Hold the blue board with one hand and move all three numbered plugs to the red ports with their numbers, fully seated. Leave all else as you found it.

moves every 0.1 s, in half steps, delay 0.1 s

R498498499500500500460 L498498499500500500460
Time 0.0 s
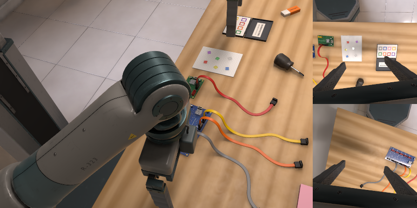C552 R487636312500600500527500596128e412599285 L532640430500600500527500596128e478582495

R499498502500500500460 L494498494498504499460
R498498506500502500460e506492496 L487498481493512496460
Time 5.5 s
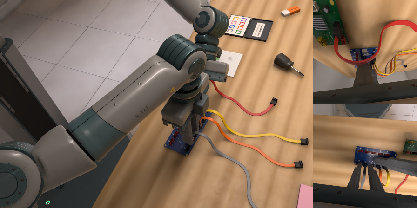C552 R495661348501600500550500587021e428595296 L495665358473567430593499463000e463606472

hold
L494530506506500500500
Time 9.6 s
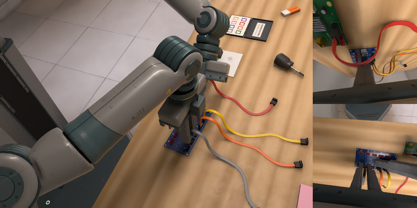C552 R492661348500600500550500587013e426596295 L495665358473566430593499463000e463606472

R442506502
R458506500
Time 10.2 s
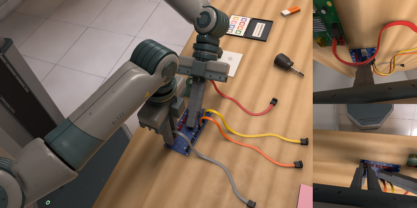C552 R483662348500600500549500587013e420598291 L495665358473566430593499463000e463606472

hold
hold
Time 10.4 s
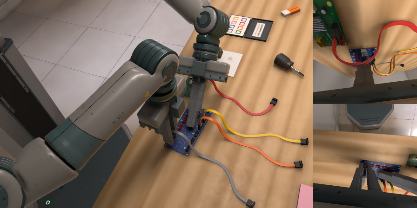C552 R482662348500600500549500587013e420598291 L495665358473566430593499463000e463606472

hold
hold
R500502500
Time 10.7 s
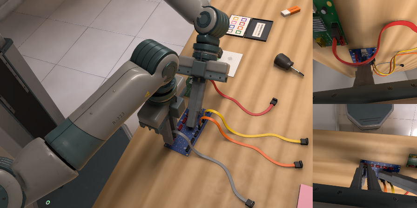C552 R482662348500600500549500587013e420598291 L495665358473566430593499463000e463606472

R500504500499502497500
hold
R500506500
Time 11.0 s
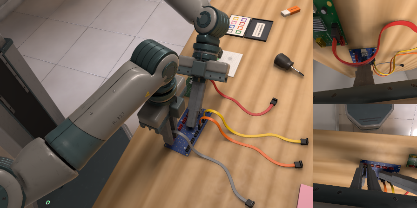C552 R483662348500600500549500587013e420598291 L495665358473566430593499463000e463606472

R501508498500500500500
R501510498
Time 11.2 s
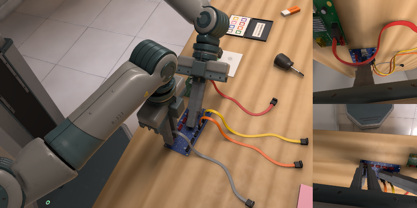C552 R483663348501600499550500587013e420599291 L495665358473566430593499463000e463606472

R500510500
R500512500
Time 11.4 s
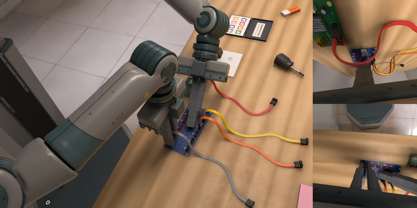C552 R483663348501600499550500587013e419599291 L495665358473566430593499463000e463606472

hold
hold
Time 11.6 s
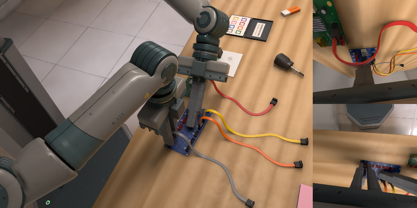C552 R483663348501600499550500587013e420599292 L495665358473566430593499463000e463606472

hold
R500514500
R500520500
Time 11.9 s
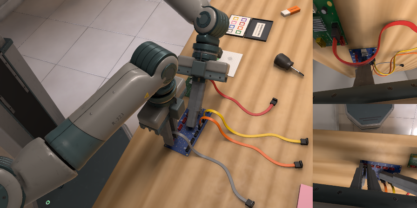C552 R483664348501600499550500587013e420599292 L495665358473566430593499463000e463606472

R500524500
R500528500
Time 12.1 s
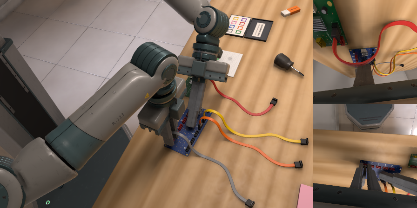C552 R483664348501600499550500587013e420599292 L495665358473566430593499463000e463606472

R500528500
R500522500
